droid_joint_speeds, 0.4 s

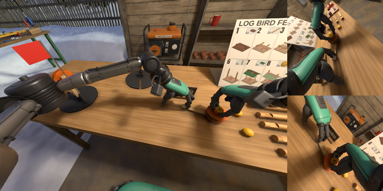R joints 138 80 -118 136 73 -59 41, 467 -202 51, -1 0 -100, 94 35 -1, 22, tips 16 28 124, 25 64 126, 6 65 125, -10 44 55, -22 42 50. L joints 95 33 -78 105 90 -61 -14, 487 -48 27, 1 -2 -100, -13 99 -2, 87, tips 15 4 125, 24 -97 125, 6 -98 125, -10 -40 66, -21 -40 59. Torso joints 127. Base. Head 11 30. Camera 213 18 359, 67 17 -72, 19 -98 -6

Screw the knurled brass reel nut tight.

[-0.16, 0.01, 0.11, -0.38, 1.05, 0.24, -1.92, 0.61, -0.001, -0.021, 0.001, -0.001, 0.025, 0.000, 0.000, 0.018, 0.001, 0.000, -0.006, 0.011, 0.000, -0.002, 0.009, 0.00, 0.00, 0.00, 0.00, 0.00, 0.00, 0.00, 0.11, 0.000, 0.000, 0.000, 0.000, 0.000, 0.000, 0.000, 0.000, 0.000, 0.000, 0.000, 0.000, 0.000, 0.000, 0.000, 0.000, 0.000, 0.000, 0.000, 0.00, 0.00]
